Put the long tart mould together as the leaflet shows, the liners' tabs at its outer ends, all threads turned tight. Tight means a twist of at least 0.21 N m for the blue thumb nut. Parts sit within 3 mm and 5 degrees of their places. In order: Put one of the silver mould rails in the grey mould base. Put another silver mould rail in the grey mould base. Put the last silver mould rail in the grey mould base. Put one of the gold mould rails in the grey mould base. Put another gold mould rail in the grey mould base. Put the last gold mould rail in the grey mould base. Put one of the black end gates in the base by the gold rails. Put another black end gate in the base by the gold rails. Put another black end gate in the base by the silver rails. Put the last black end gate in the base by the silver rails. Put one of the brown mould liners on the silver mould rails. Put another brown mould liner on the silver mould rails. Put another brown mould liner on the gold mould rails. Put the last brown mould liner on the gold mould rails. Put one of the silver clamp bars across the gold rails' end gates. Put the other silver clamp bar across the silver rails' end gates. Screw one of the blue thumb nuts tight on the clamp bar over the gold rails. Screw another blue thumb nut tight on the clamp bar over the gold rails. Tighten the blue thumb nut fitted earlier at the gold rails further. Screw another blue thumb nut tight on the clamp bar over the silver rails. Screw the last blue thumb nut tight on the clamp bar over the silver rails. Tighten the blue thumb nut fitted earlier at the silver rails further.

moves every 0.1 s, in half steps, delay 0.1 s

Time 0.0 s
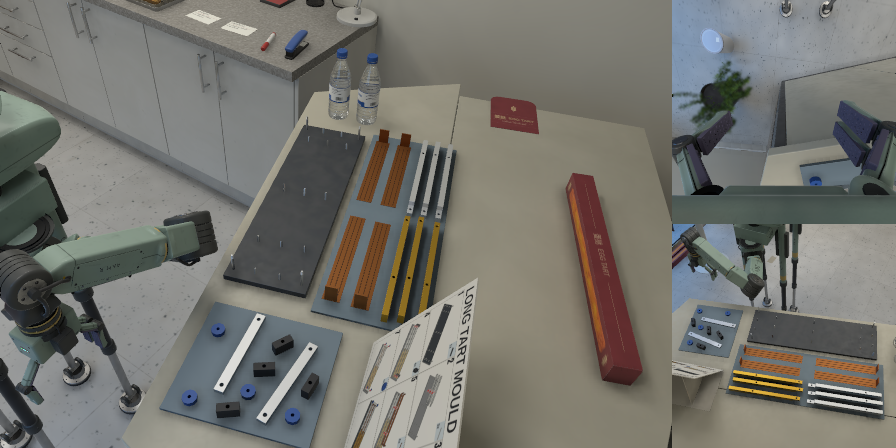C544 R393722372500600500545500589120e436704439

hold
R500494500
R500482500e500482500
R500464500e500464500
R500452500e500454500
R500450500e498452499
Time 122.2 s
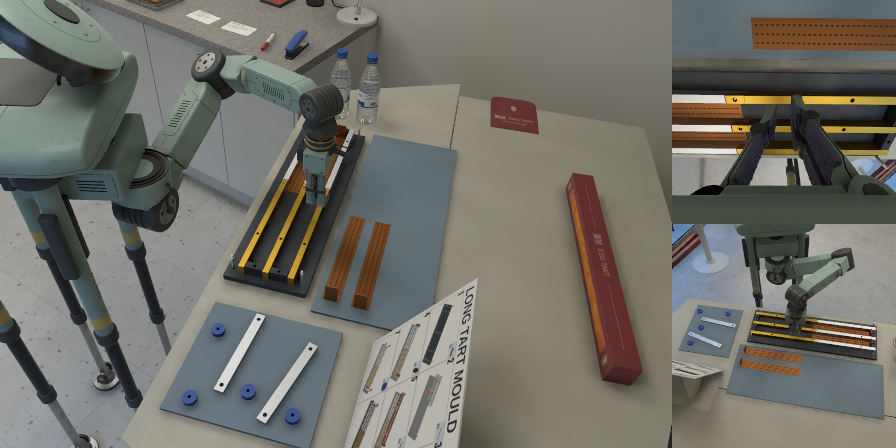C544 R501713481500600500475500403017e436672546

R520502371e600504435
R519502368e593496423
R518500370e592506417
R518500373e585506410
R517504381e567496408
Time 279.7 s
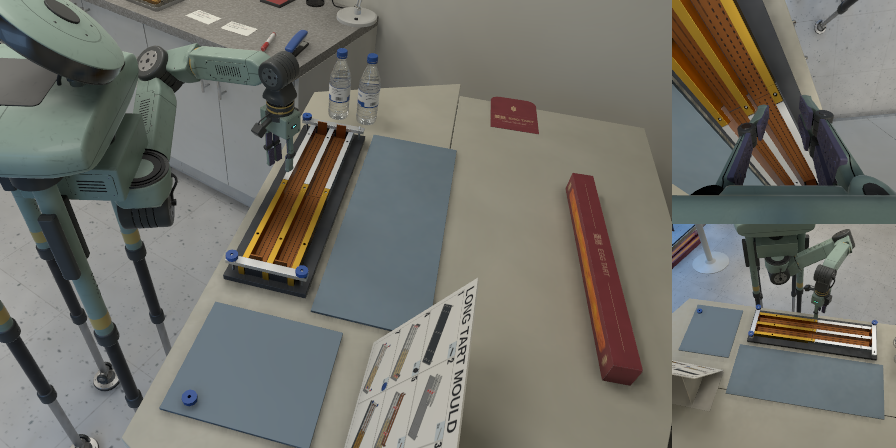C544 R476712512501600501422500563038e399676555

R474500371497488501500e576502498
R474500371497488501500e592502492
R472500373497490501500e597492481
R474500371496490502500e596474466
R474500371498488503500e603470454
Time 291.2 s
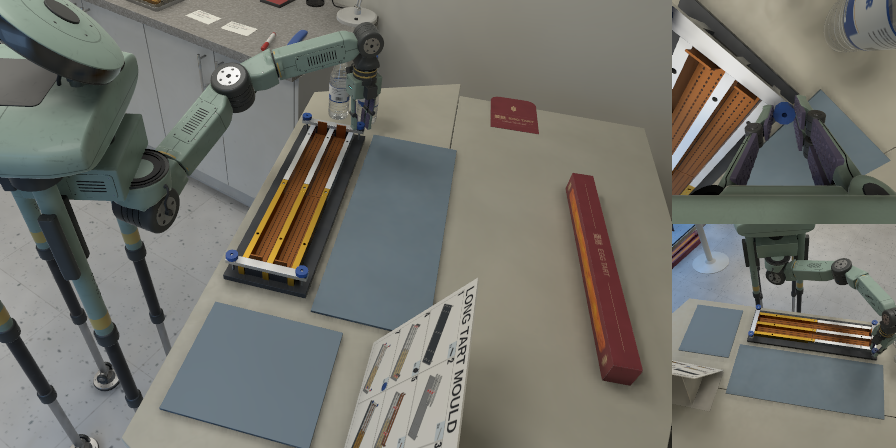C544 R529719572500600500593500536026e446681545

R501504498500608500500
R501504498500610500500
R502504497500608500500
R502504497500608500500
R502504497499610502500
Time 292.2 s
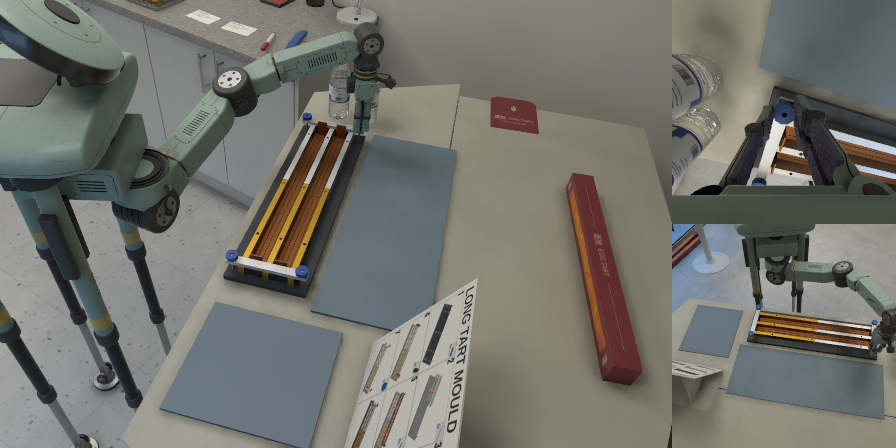C544 R529719572500600500494500400026e447684546

R499504497500608500500
R499504497500608500500
R501504498500608500500
R501504498500608500500
R501504498500608500500
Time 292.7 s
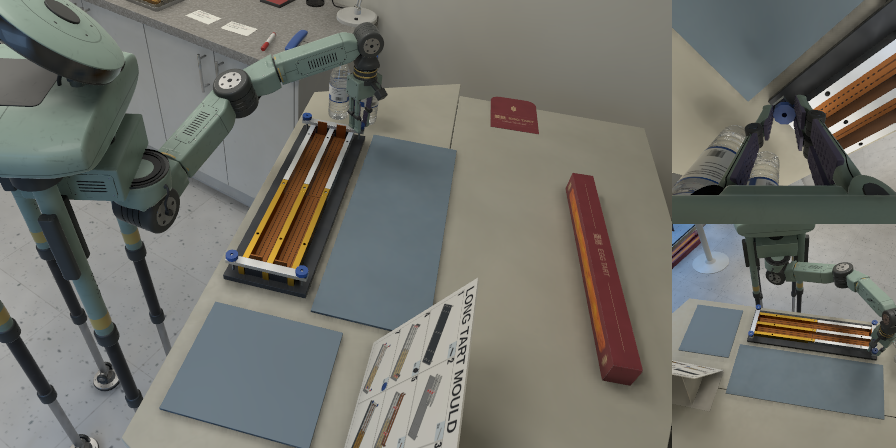C544 R529719572500600500413500450026e447685547

R501504498500608500500
R501504498500608500500
R501504498500608500500
R500502500500608500500
R500504500502598501510
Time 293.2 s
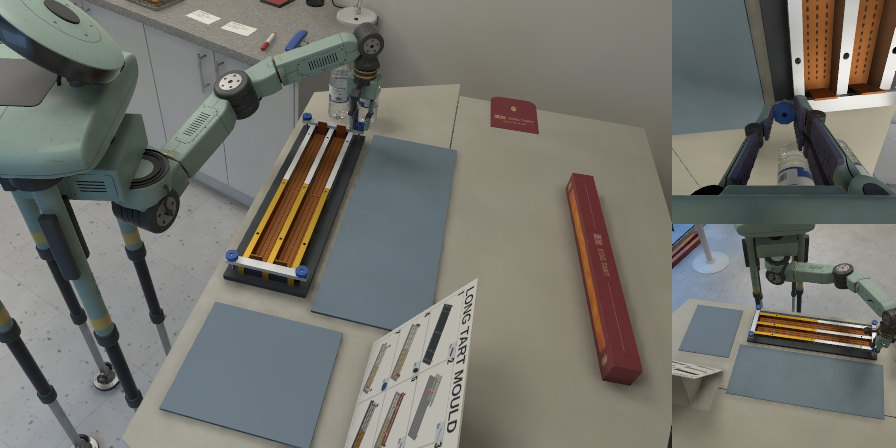C544 R529719572500600500411500545026e447686547

R500504500502550501507
R502504501500490500500
R502504501500436500500
R502504501500402500500
R500504500500390500500
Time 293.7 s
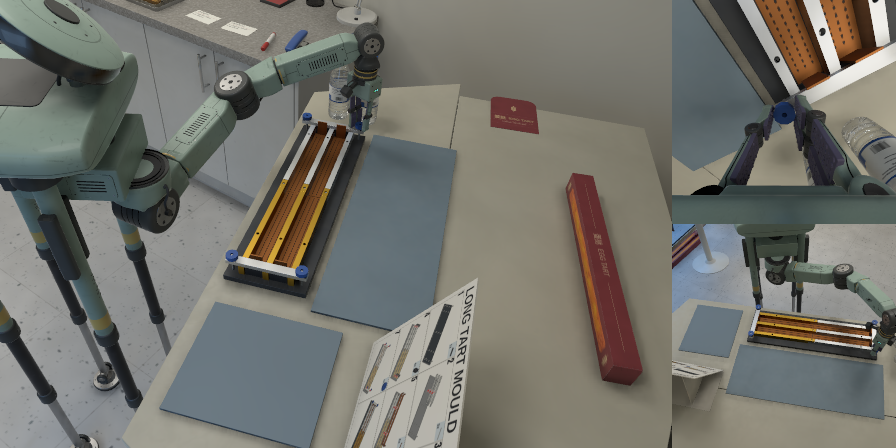C544 R529719572500600500423500563028e448687547

R498500499500386500500
R500498500500386500500
R502500501500388500500
R500500500500388500500
R500500500500388500500
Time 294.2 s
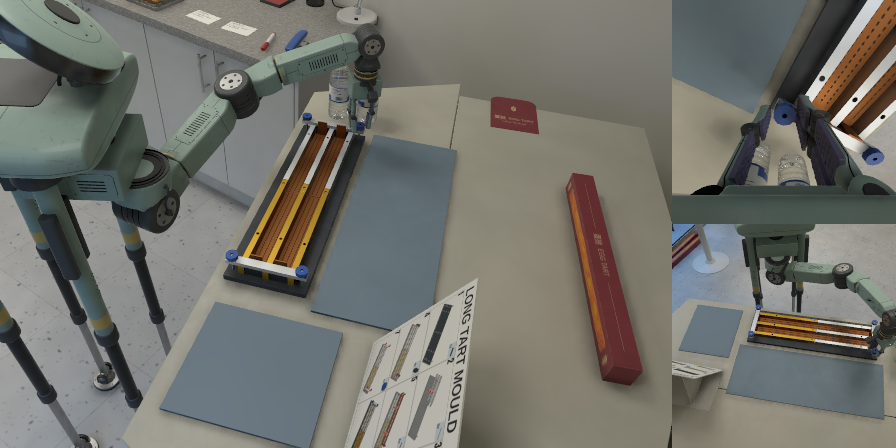C544 R530720572500600500406500466033e447686546

R500500500500386500500
R500500500500386500500
R500500500500386500500
R500500500500388500500
R500500500500386500500
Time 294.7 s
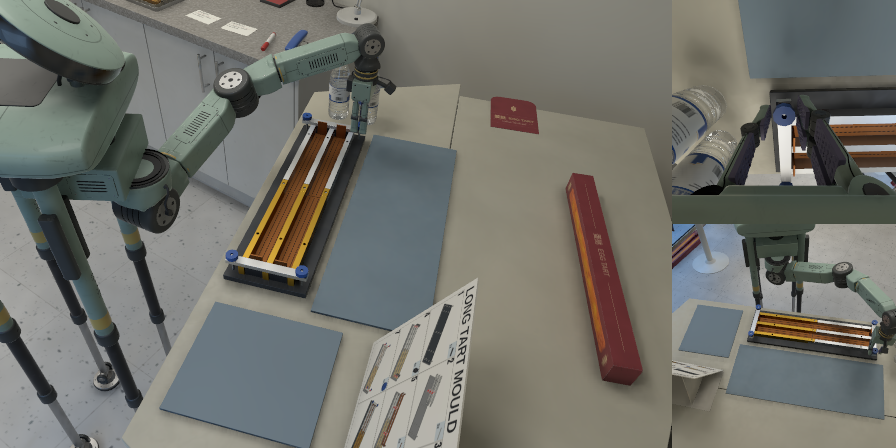C544 R530720572500600500482500402033e447684546

R500500500500386500500
R500500500500390500500
R500500500500388500500
R500500500500388500500
R498500499500388500500
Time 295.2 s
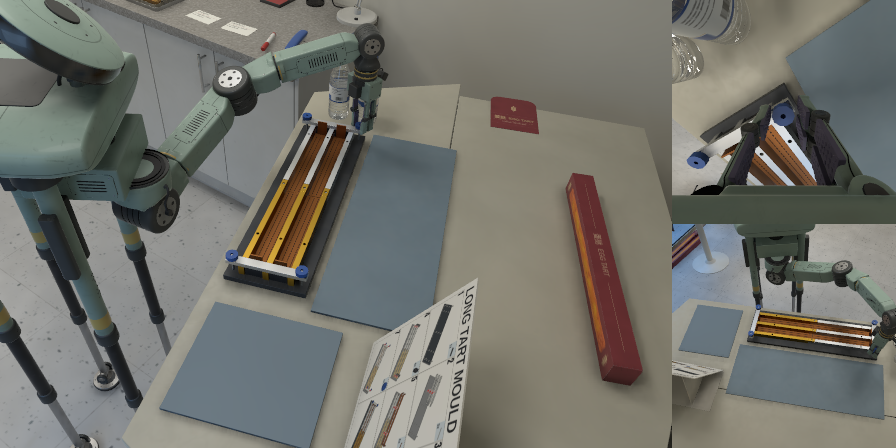C544 R530720572500600500576500435033e447683546

R498500499500386500500
R500500500500386500500
R502500501500388500500
R500500500500388500500
R500500500500388500500
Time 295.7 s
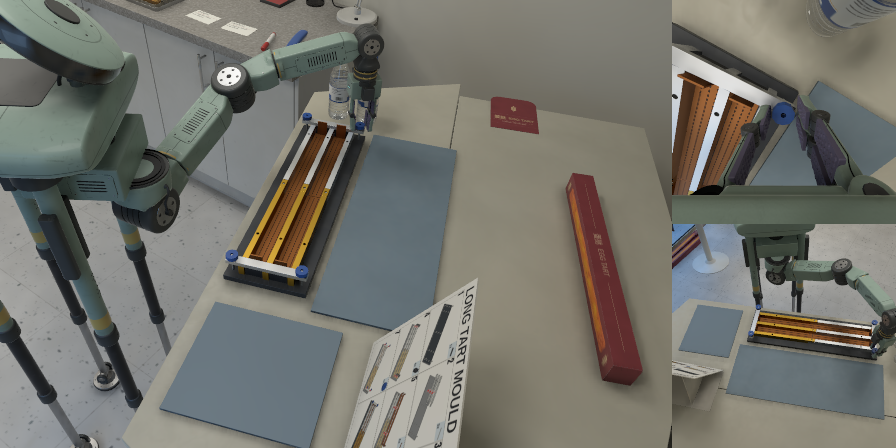C544 R529720572500600500594500533033e446681545

R500498500500386500500
R500500500500386500500
R500500500500394500500e500500500
R500500500500432500500
R500500500500476500500
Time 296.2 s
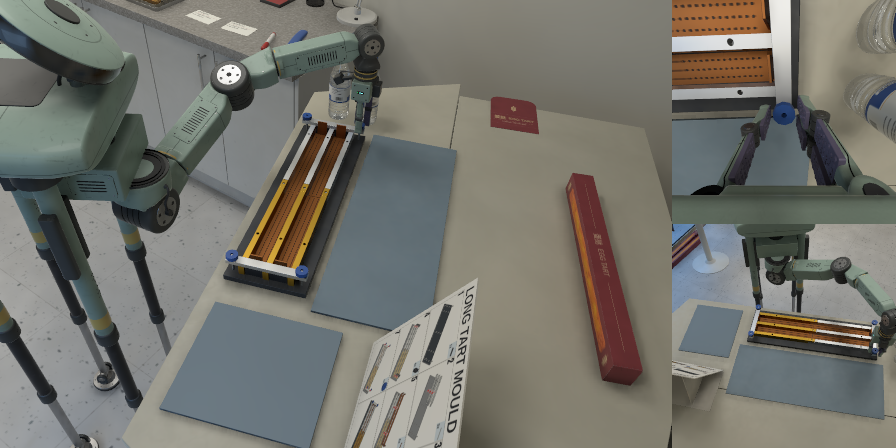C544 R529720572500600500520500598033e446679545

hold
hold
R500500500500516500489
R500500500500536500500
R500500500500568500500
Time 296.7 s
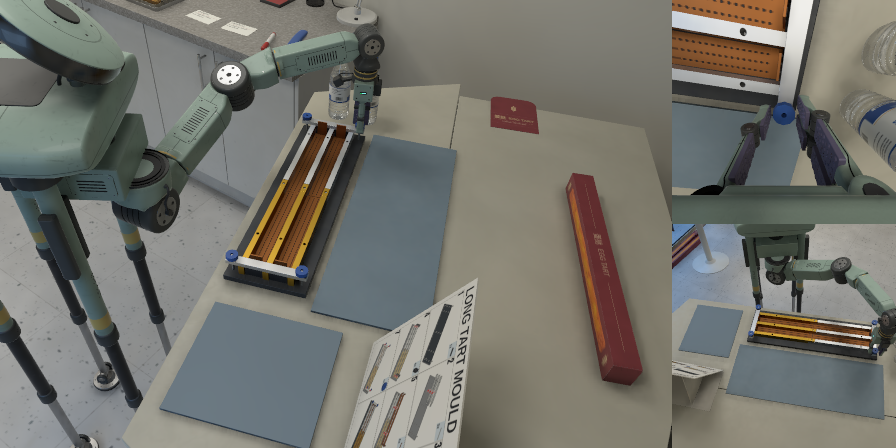C544 R529720572500600500514500599033e446679545

R500500500500596500500
R500500500500612500500
R502500501500612500500
R502500501500612500495
R502500501500614500500
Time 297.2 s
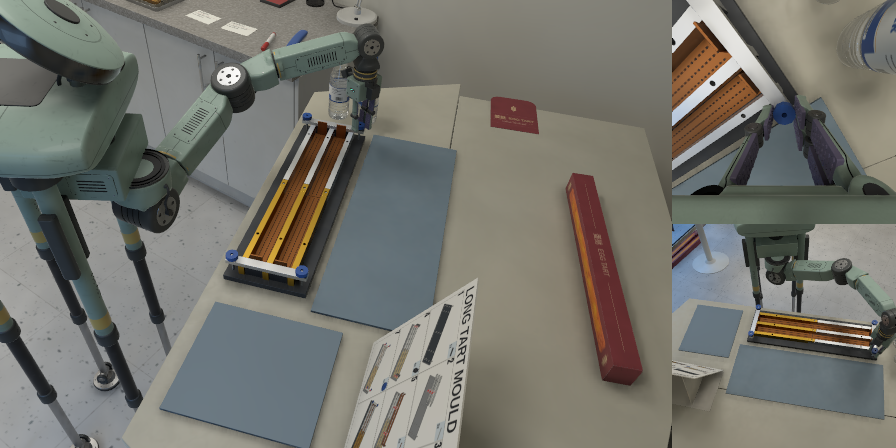C544 R529720572500600500583500556026e446681545

R502500501500614500500
R502500501500616500500
R502500501500614500500
R503500499500614500500
R503500499500612500500
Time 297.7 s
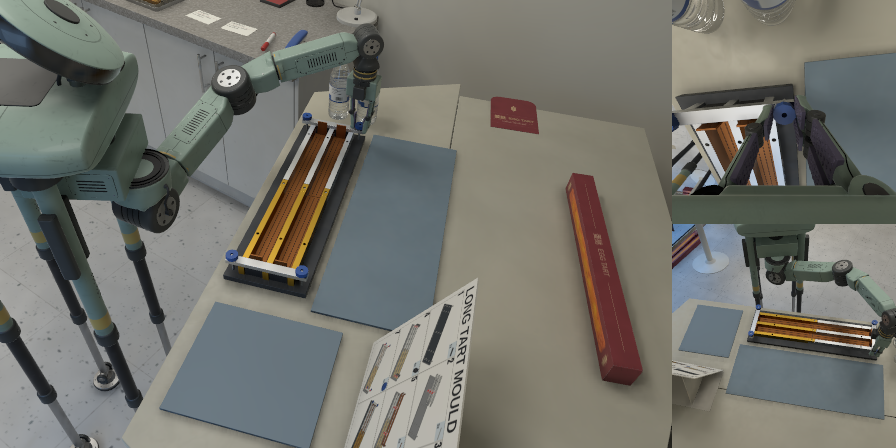C544 R529720572500600500589500455026e446683546

R503500499500614500500
R503500499500612500500
R503500499500612500500
R503500499500612500500
R504500498500612500500
